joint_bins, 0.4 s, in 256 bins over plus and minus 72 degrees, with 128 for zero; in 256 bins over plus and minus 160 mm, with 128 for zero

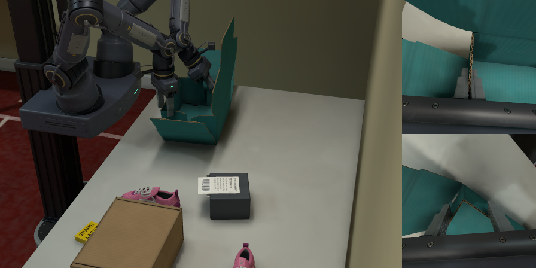R joints 12 31 36 121 -47 53 12, 362 -125 112, -1 0 -100, -71 70 1, 60. L joints 5 44 28 126 -116 50 -61, 471 112 75, 59 6 -80, 9 -100 0, 2. Torso joints 492. Base. Camera 961 -1693 1046, -25 81 -53, 96 28 -2

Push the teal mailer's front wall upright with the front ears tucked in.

130 128 128 127 127 129 120 139 128 123 128 119 153 117 105 0 128 128 128 128
